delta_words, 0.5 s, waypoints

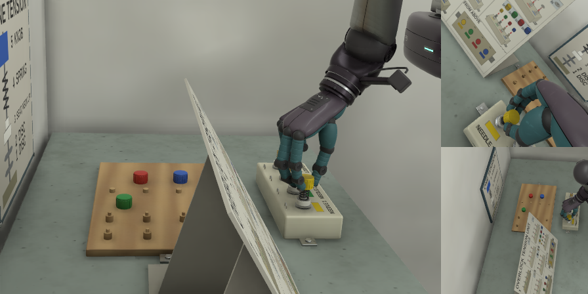R 150 348 947, 0 100 0, -87 0 -49, 16, tips 15 30 124, 24 60 125, 6 61 125, -10 43 56, -22 42 51. Base. Camera 423, 2 30 95, 100 -5 0

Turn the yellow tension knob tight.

R right 1 up 1 cw 41 close 15t504523492i498489496m499490496r500500500l500500501
